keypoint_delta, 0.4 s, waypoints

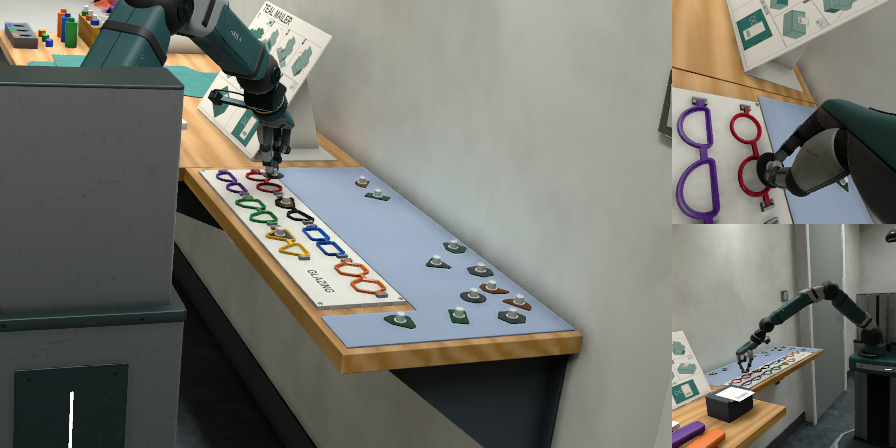R -54 604 2023, 3 100 5, 40 -5 91, 2, tips 15 34 124, 16 58 126, 7 44 63. Base. Camera 653, 4 33 94, 99 -11 0

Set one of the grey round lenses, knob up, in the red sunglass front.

R491518499506500505502501497t501507498i501493498m500500500 B500500500
